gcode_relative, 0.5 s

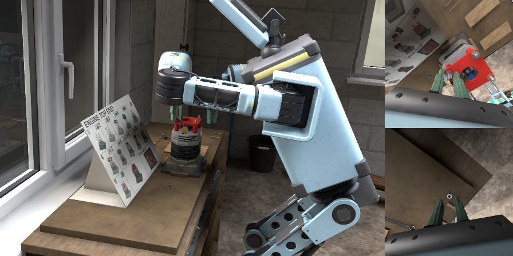R 383 -552 83, 0 -2 -100, -67 -74 1, 25. L 450 -25 232, 0 1 -100, -80 -61 0, 22. Base. Camera 128 1473 665, 16 -94 -29, -98 -19 7

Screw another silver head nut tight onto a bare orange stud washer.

T2 G91 G1 X0.2 Y0.3 Z-0.3 A-0.1 B-0.7 C48.6 S21.9
